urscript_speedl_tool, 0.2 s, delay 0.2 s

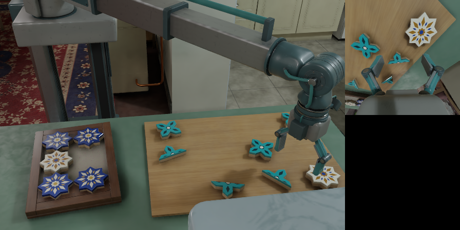R 289 570 609, -1 100 0, 64 1 -77, 91. Camera 637, 0 59 81, 100 0 0

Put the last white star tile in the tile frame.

speedl(in_tool([0.045, 0.038, 0.016, 0.00, 0.00, 0.01]), a=5)
rq_move(14)
